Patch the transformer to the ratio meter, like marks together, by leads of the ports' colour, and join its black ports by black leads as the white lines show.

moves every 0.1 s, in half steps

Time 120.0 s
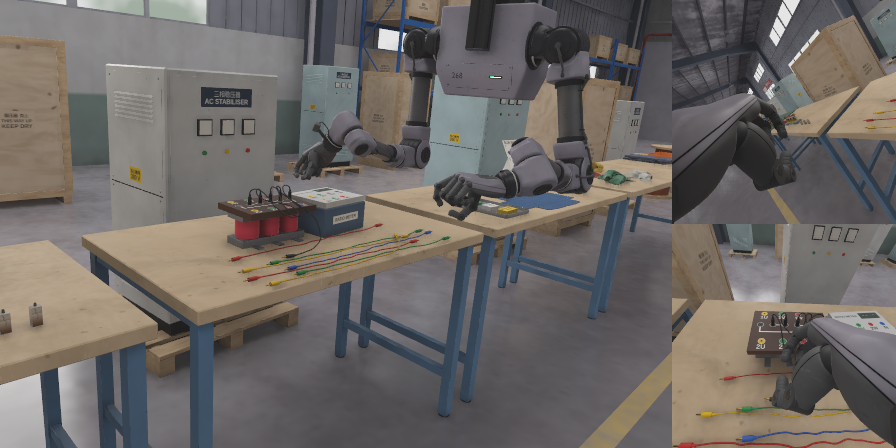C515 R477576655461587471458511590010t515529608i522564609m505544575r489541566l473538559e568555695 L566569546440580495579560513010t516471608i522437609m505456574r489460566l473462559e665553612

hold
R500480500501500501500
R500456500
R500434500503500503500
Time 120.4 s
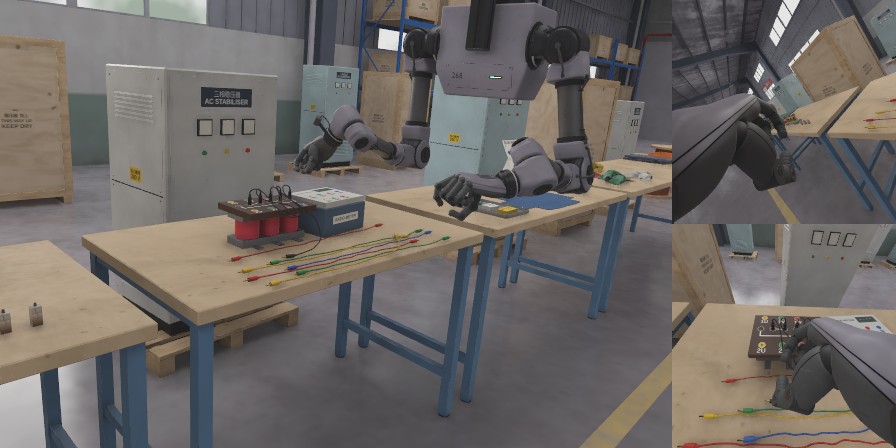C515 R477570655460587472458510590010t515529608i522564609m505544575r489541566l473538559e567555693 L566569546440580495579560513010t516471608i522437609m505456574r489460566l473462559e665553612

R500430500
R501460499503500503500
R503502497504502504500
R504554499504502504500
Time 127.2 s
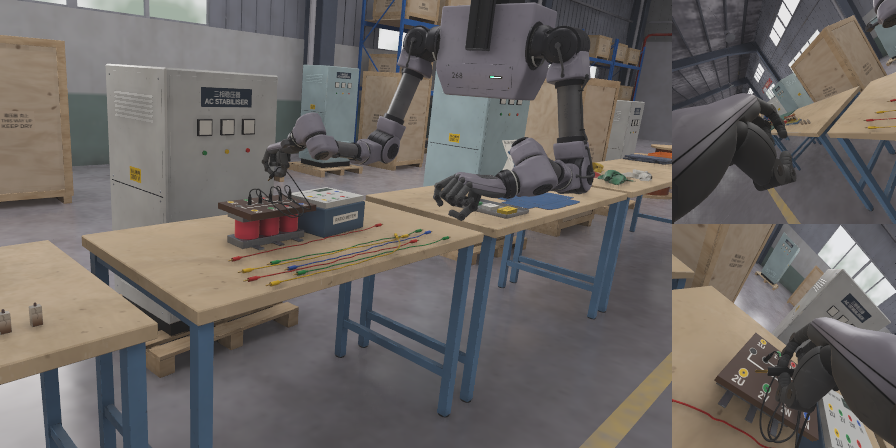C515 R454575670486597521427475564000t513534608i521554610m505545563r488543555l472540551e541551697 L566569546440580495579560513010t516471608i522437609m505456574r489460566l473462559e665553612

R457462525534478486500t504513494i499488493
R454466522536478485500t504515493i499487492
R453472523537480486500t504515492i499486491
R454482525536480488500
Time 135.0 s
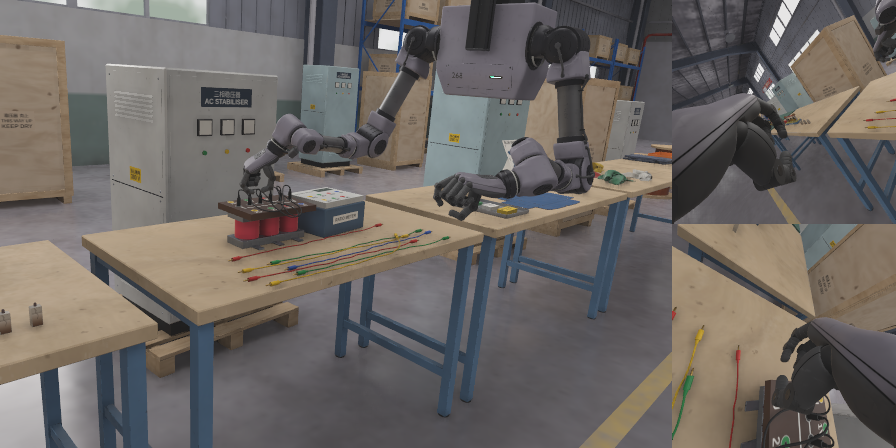C515 R445588653501598520405506470010t516529609i522564609m505544574r489540566l473537559e532548701 L566569546440580495579560513010t516471608i522437609m505456574r489460566l473462559e665553612

R549512444485456487500 L503500500
R549510447483458488500 L520502500504500496500
R553506443480456491500 L542504501510502490500
R555502444480456494500 L564506502514504486500
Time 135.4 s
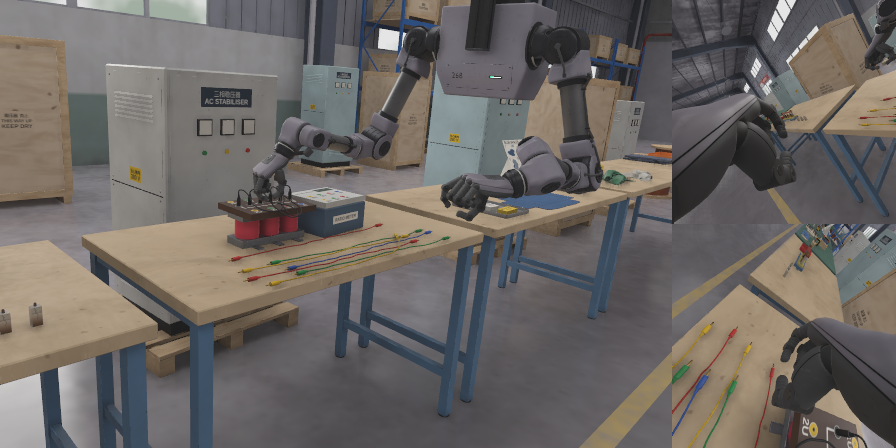C515 R458590639504600507423507437010t516529609i522564609m505544574r489540566l473537559e535549703 L572569547444583500582556515010t516471608i522437609m505456574r489460566l473462559e670552611

R557500444479456495500 L579508501517504480500
R557494441476456498500 L592508500522504476500
R557490444475460500500 L596508502523502475500
R562484446472460502500 L603510503526502472500
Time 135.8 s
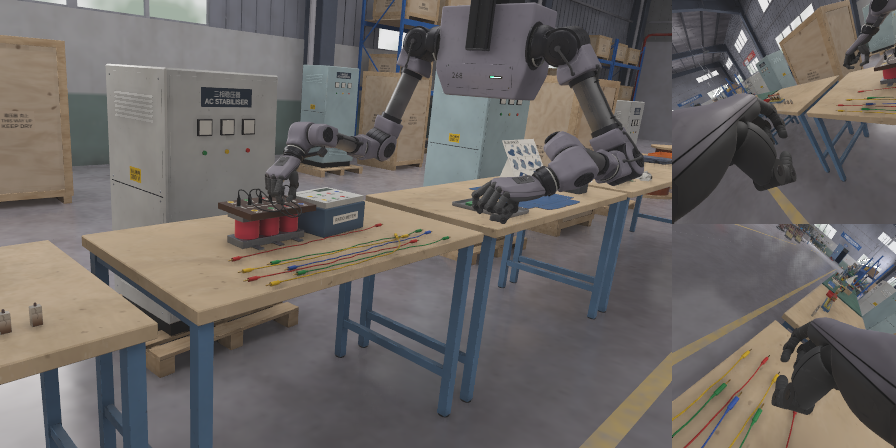C515 R470589626504599491447494415010t516529609i522564609m505544574r489540566l473537559e539551705 L593571548459590515590537521010t516471608i522437609m505456574r489460566l473462559e690542602

R562480449470460504500 L603510503526502472500
R562476449469462505500 L602510502525502471500
R560470450467466507500 L599510502525500471500
R563464453466468508500 L602510502525500471500
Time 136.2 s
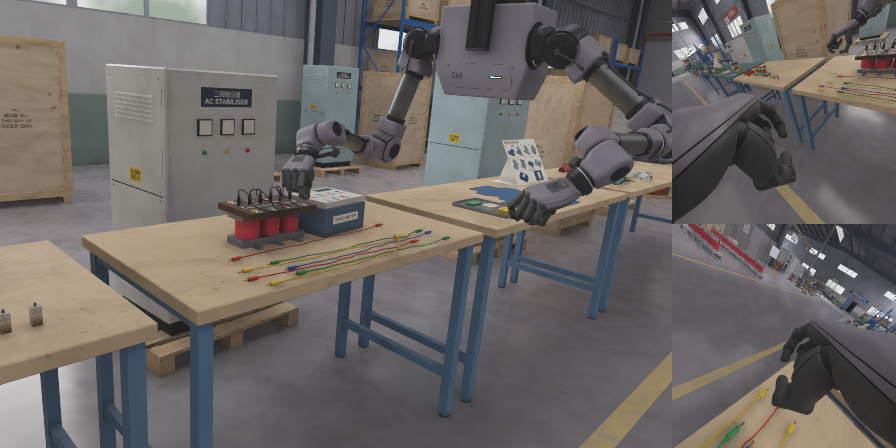C515 R484582614505595469473471408010t516529609i522564609m505544574r489540566l473537559e544552707 L616574549480593532596512525010t516471608i522437609m505456574r489460566l473462559e710520590

R563460456464470509500 L602508502525498471500
R560456459463472511500 L596508502523498469500
R554456464466476511500 L585508501520498472500
R546458472470482509500 L571506501517498478500
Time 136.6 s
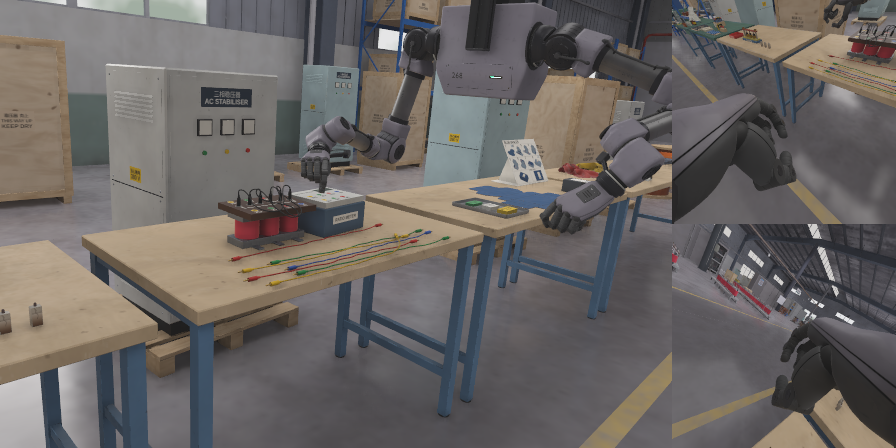C515 R495574605505586449492450414010t516529609i522564609m505544574r489540566l473537559e548553709 L634575550496589545596490527010t516471608i522437609m505456574r489460566l473462559e718497579

R539464479476488507500 L555504499513498482500
R520480489486494503500 L530502502507500490500
hold
hold
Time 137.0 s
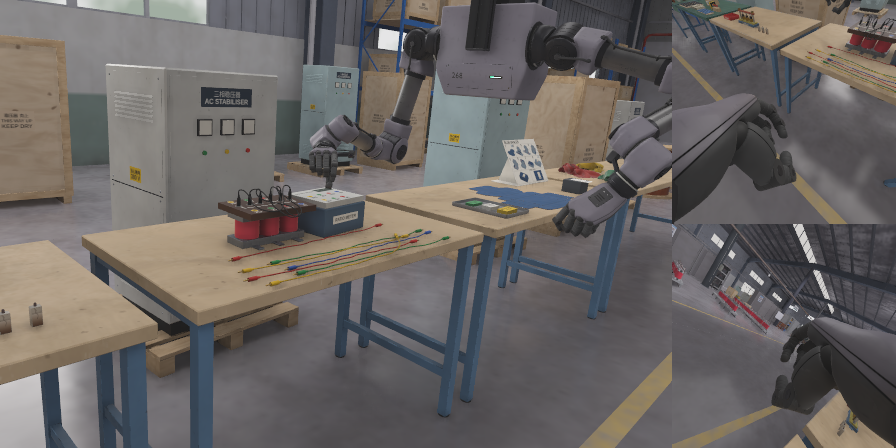C515 R500568602505580440499440420010t516529609i522564609m505544574r489540566l473537559e550553710 L642576550503586551594481527010t516471608i522437609m505456574r489460566l473462559e718488575

hold
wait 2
B499498500
B498495500
B495490500
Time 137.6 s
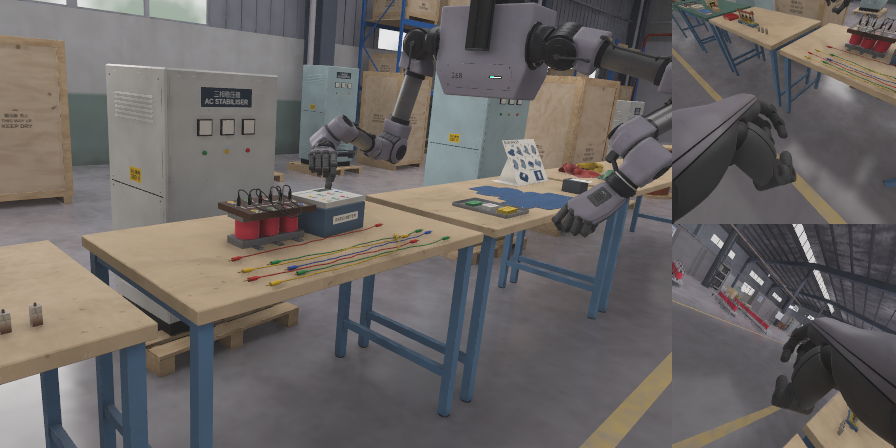C515 R500568602505580440499440420010t516529609i522564609m505544574r489540566l473537559e549553710 L642576550503586550594481527010t516471608i522437609m505456574r489460566l473462559e717489576

B492484500
B489478500
B487473499
B485469499
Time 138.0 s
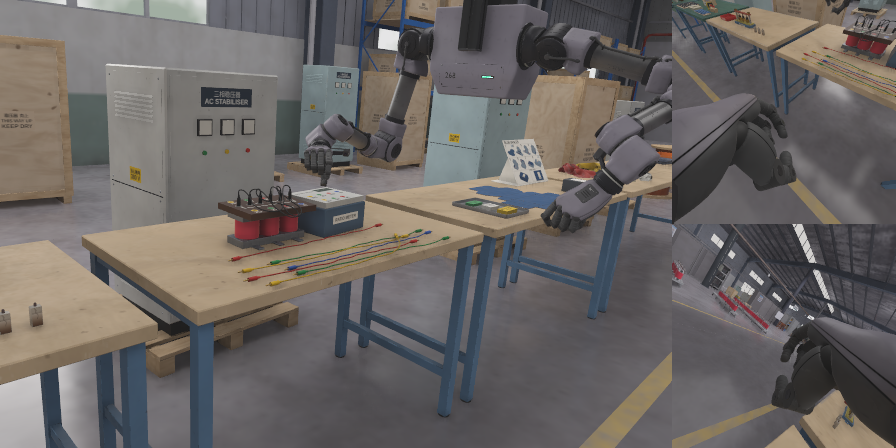C515 R496568612505580440499440420010t516529609i522564609m505544574r489540566l473537559e546553719 L638576560503586551594481527010t516471608i522437609m505456574r489460566l473462559e713489585

B483464500
B481460500
B478456499
B476451499
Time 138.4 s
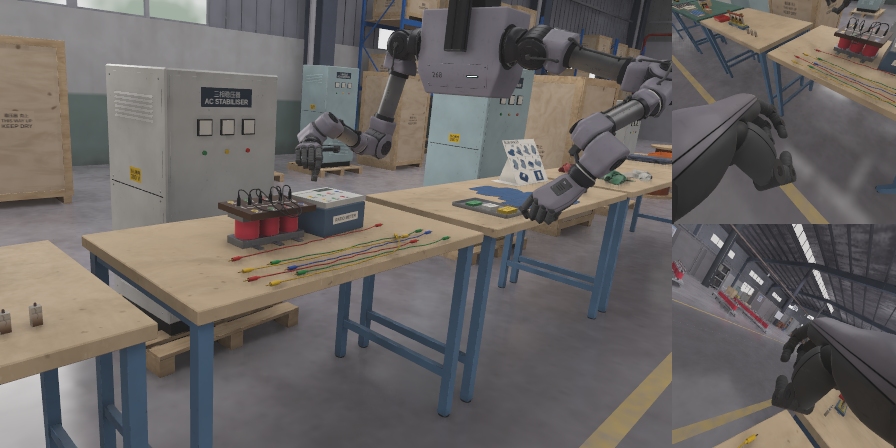C515 R489568626505580440499440420010t516529609i522564609m505544574r489540566l473537559e538553737 L631576574503586550594481527010t516471608i522437609m505456574r489460566l473462559e706489602

B475448500
B473444500
B472442499
B470438499
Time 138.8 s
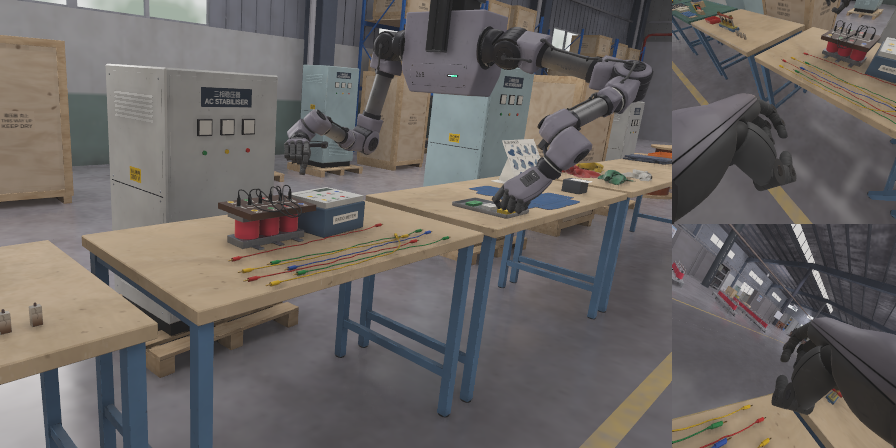C515 R479568650505580440499440420010t516529609i522564609m505544574r489540566l473537559e527553761 L621576597503586550594481526010t516471608i522437609m505456574r489460566l473462559e695489626

B470438499
B469436499
B468434499
B467433499
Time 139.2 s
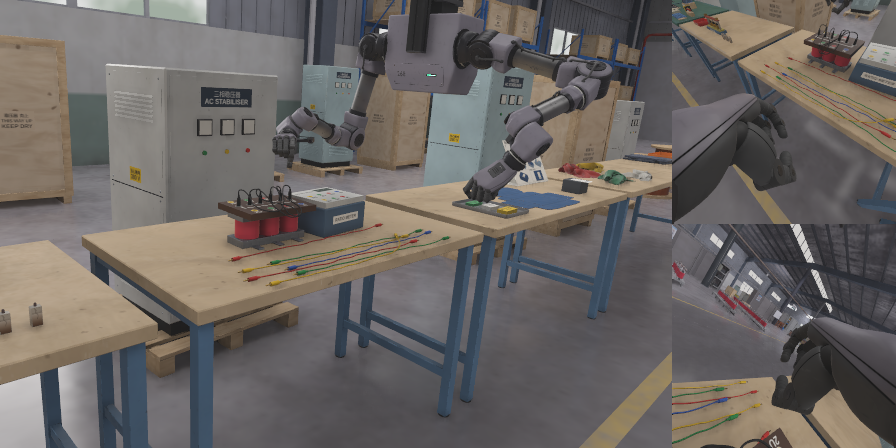C515 R465568682505580440498440420010t516529609i522564609m505544574r489540566l473537559e515553790 L607576629504586550595481526010t516471608i522437609m505456574r489460566l473462559e682489654

B468434499
B468434500
R500500500 B468434500
B469436499
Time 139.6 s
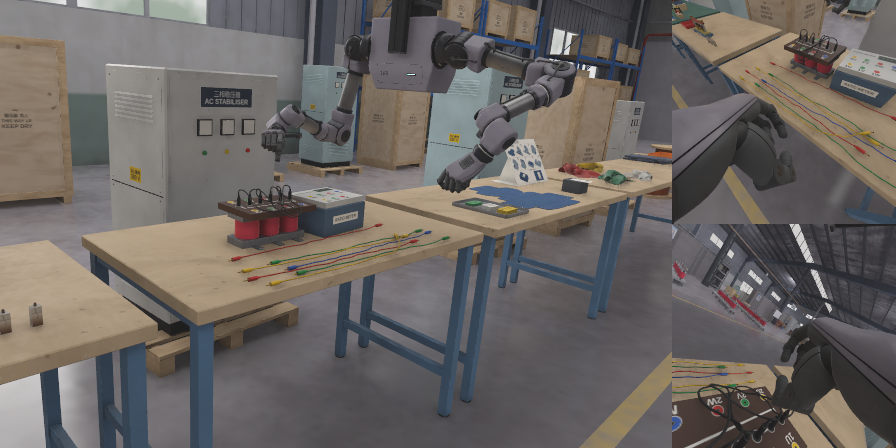C515 R452568712505580440498440420010t516529609i522564609m505544574r489540566l473537559e503553819 L594576659504586551595481526010t516471608i522437609m505456574r489460566l473462559e669489684

B469437499
B471440499
L501500499 B472441499
B472443499
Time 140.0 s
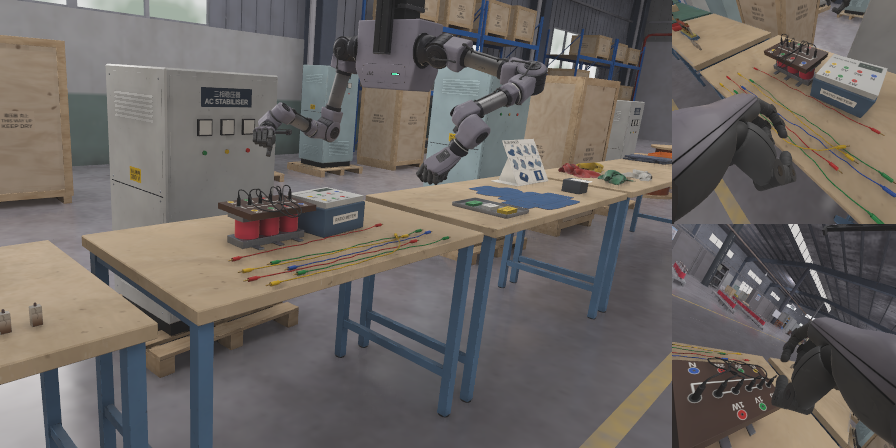C515 R440568740505580440498440420010t516529609i522564609m505544574r489540566l473537559e491553847 L582576686504586550595481526010t516471608i522437609m505456574r489460566l473462559e657489711

B474448500
B476450500
B478454499
B480458499
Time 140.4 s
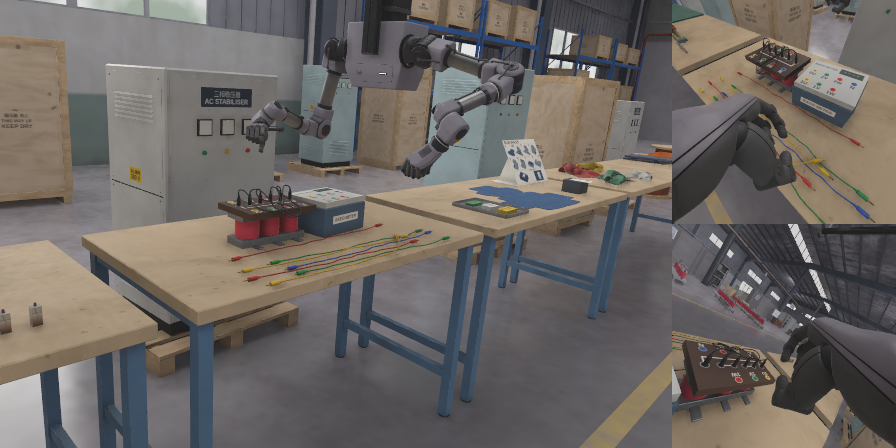C515 R432569760504580440498440420010t516529609i522564609m505544574r489540566l473537559e481553869 L573576706504586551595481526010t516471608i522437609m505456574r489460566l473462559e648489733

B482463500
B484467500
B486473499
B489477500
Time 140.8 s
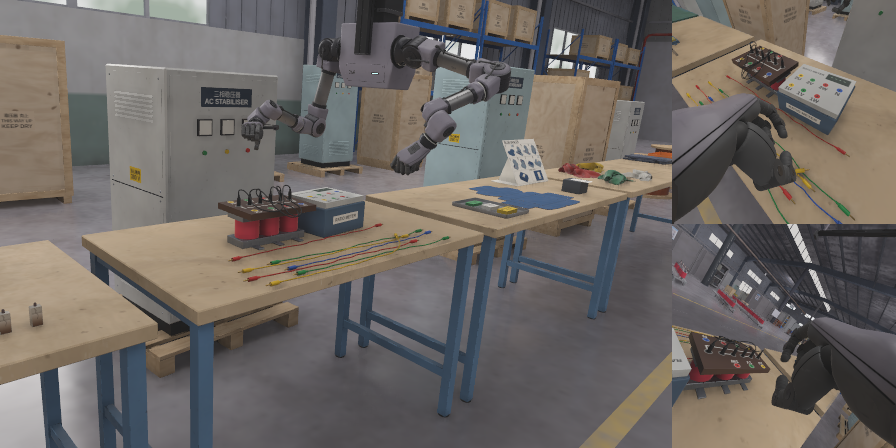C515 R425568776504580440498440420010t516529609i522564609m505544574r489540566l473537559e475553884 L566576722504586550595481525010t516471608i522437609m505456574r489460566l473462559e641489748

B492482500
B495488500
B497494500
hold
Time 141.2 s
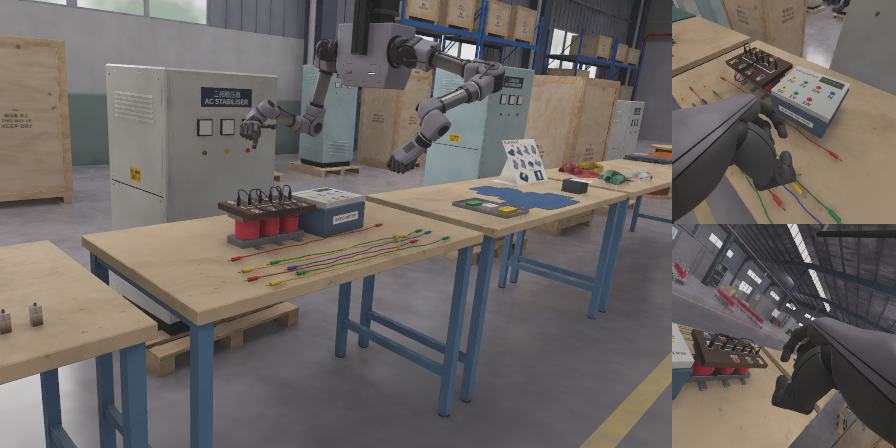C515 R422568783504580440498440420010t516529609i522564609m505544574r489540566l473537559e473553890 L563576729504586550595481525010t516471608i522437609m505456574r489460566l473462559e639489753

hold
hold
hold
hold
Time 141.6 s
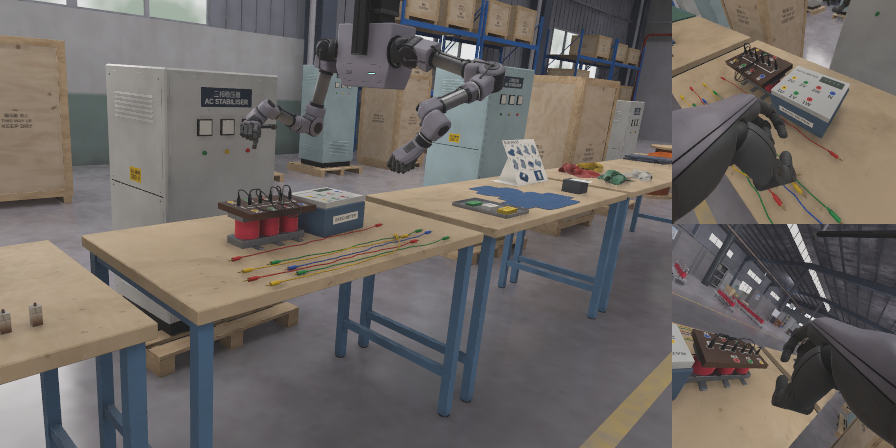C515 R422568783504580440498440420010t516529609i522564609m505544574r489540566l473537559e473553890 L563576729504586550595481525010t516471608i522437609m505456574r489460566l473462559e639489753

L503518500497498500500
L504540499493498501500
L506560500491496503500
L507572499490496501500
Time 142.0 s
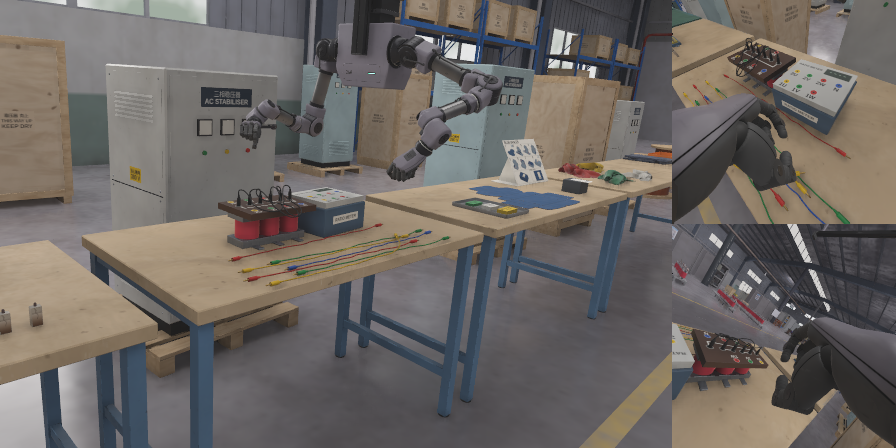C515 R422568783504580440498440420010t516529609i522564609m505544574r489540566l473537559e473553890 L564586728502589547594483528010t516471608i522437609m505456574r489460566l473462559e639500760

L510586499493496498500
L510594499494494497500
L508600500497496497500
L510598499500498497500
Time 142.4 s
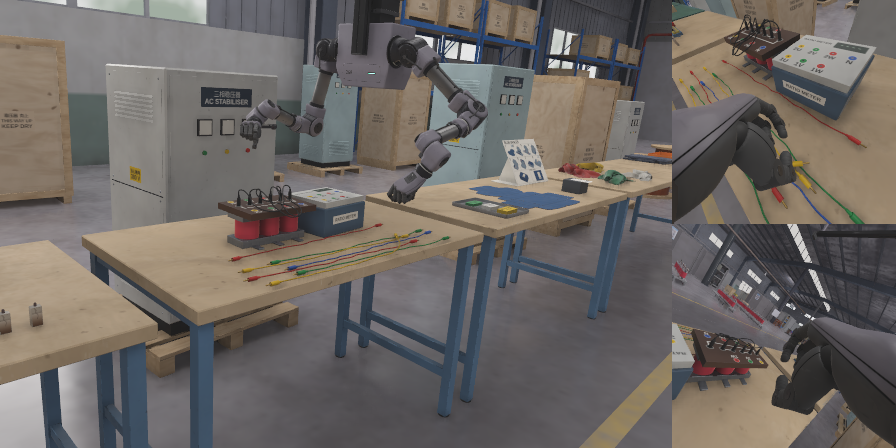C515 R422568783504580440498440420010t516529609i522564609m505544574r489540566l473537559e473553890 L566604728502590544593483532010t516471608i522437609m505456574r489460566l473462559e631524773

L507596499504502499500
L507596499507504499500
L503584500507504499500
L501570499504504499500
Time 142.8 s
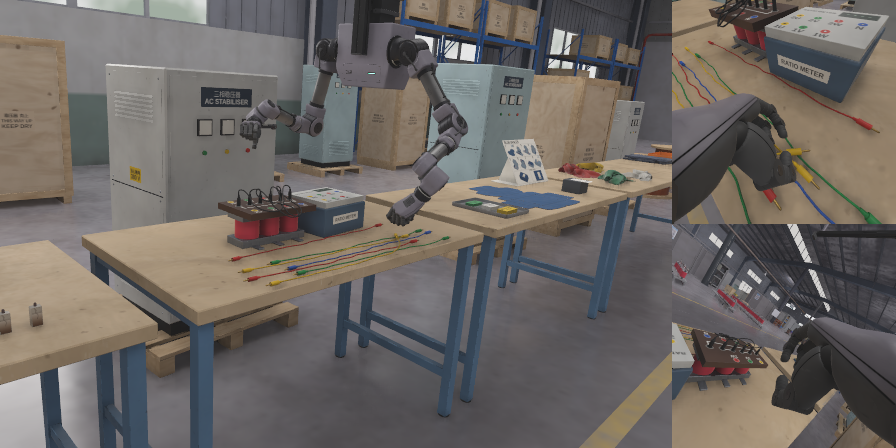C515 R422568783504580440498440420010t516529609i522564609m505544574r489540566l473537559e473553890 L567625728503587549594481529010t516471608i522437609m505456574r489460566l473462559e615538775

L501554499504504499500
L501538499
L501520499500502500500
hold
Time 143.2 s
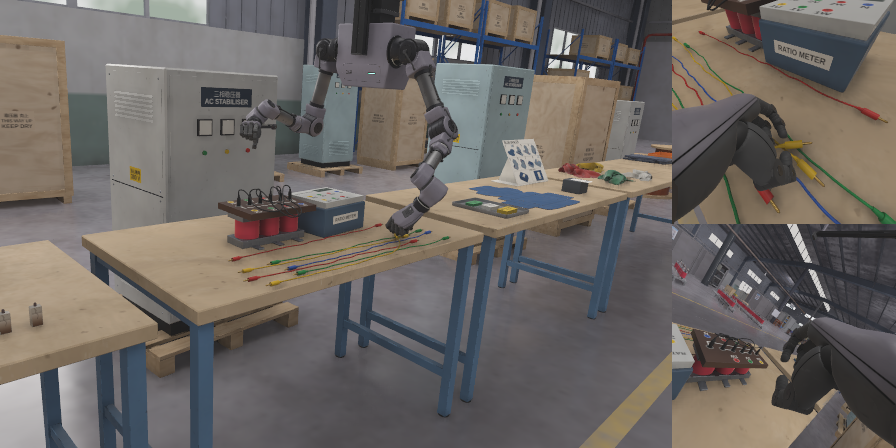C515 R422568783504580440498440420010t516529609i522564609m505544574r489540566l473537559e473553890 L567632728504586551594480526010t516471608i522437609m505456574r489460566l473462559e605542773

L500500500
hold
L500502500
L489512500
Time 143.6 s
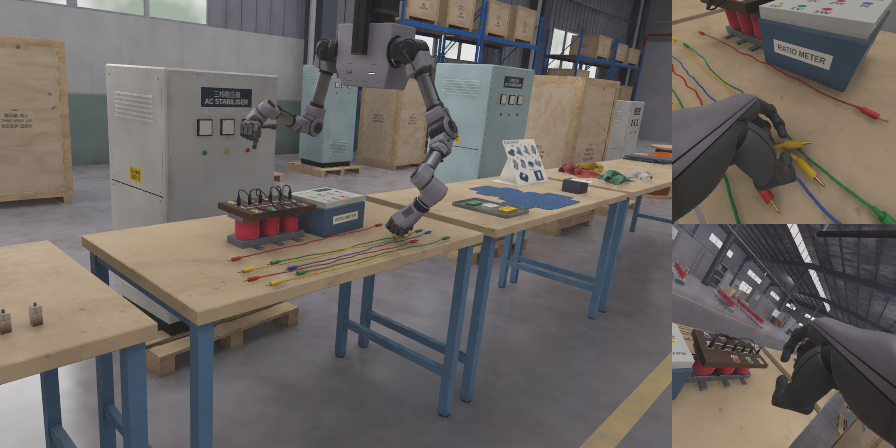C515 R422568783504580440498440420010t516529609i522564609m505544574r489540566l473537559e473553890 L567633728504586551594480526010t516471608i522437609m505456574r489460566l473462559e605542773

L480522503
L483526503
L493524501
L500520506
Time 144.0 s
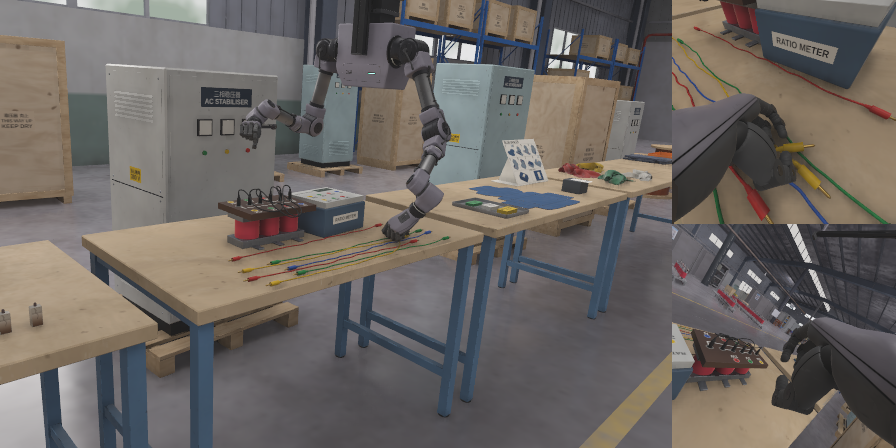C515 R422568783504580440498440420010t516529609i522564609m505544574r489540566l473537559e473553890 L564638729504586551594480526010t516471608i522437609m505456574r489460566l473462559e599544771

L500514508
L500508508
hold
Li500499501
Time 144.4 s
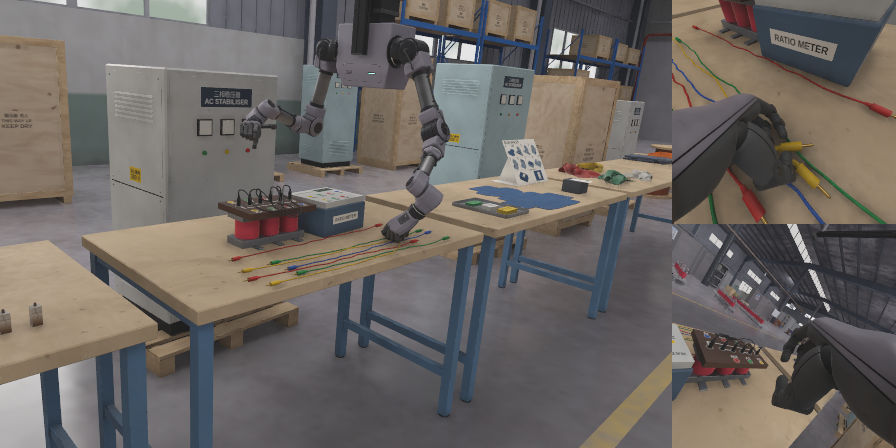C515 R422568783504580440498440420010t516529609i522564609m505544574r489540566l473537559e473553890 L564639730504586550594481526009t516471608i522437609m505456574r489460566l473462559e598544772

hold
L501502504
Li500498501
hold
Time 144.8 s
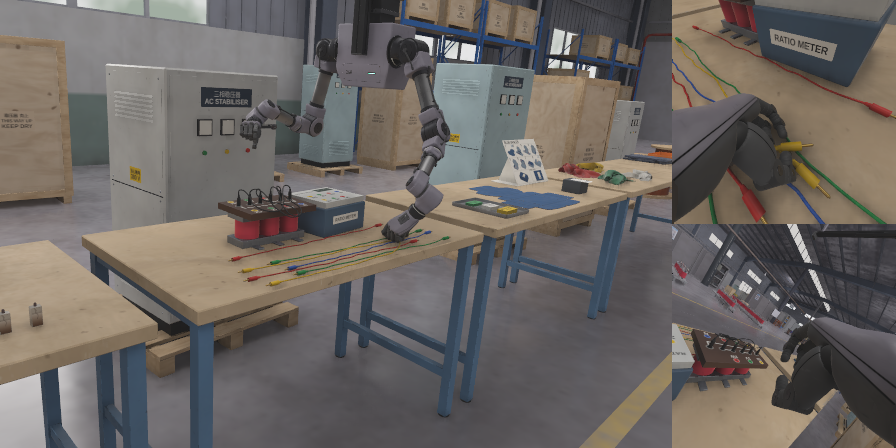C515 R422568783504580440498440420010t516529609i522564609m505544574r489540566l473537559e473553890 L564639730504586550594481526009t516471608i522437609m505456574r489460566l473462559e598544772

hold
L500502506
L500502508i500498502
hold
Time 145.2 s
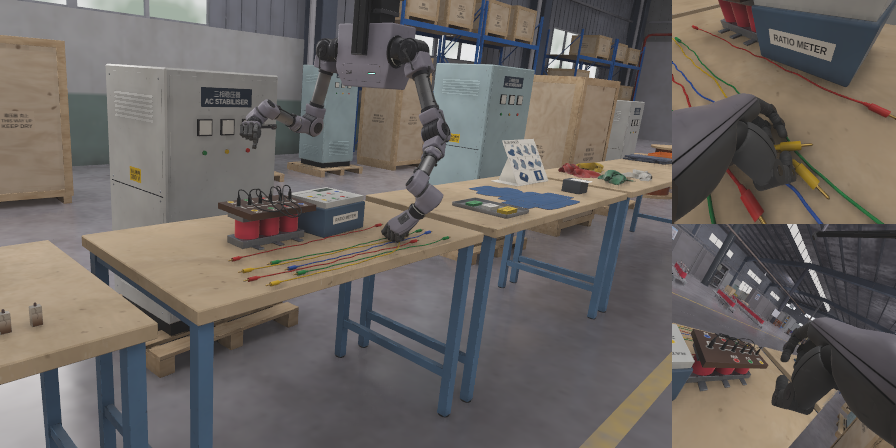C515 R422568783504580440498440420010t516529609i522564609m505544574r489540566l473537559e473553890 L564639730504586550594481526010t516471608i522436609m505456574r489460566l473462559e599544772

hold
hold
hold
hold
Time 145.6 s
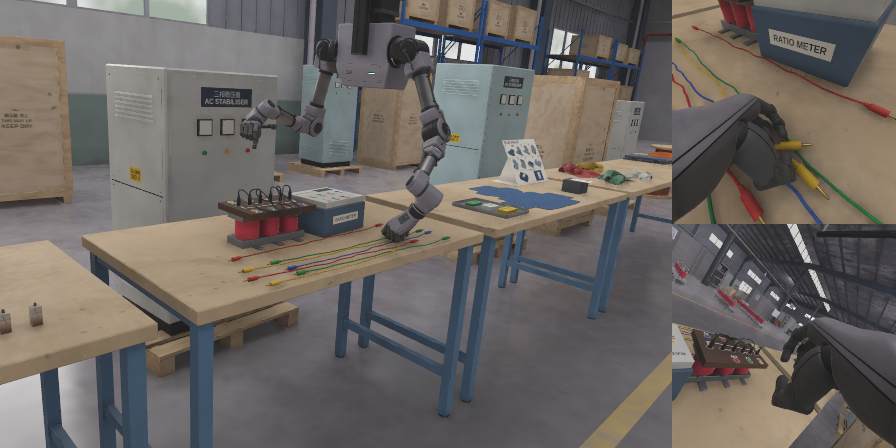C515 R422568783504580440498440420010t516529609i522564609m505544574r489540566l473537559e473553890 L564639730504586550594481526010t516471608i522436610m505456574r489460566l473462559e599544772

Lt500499500i500500501
Lt500496500i500504500
Lt500495500i500505500
Li500505500
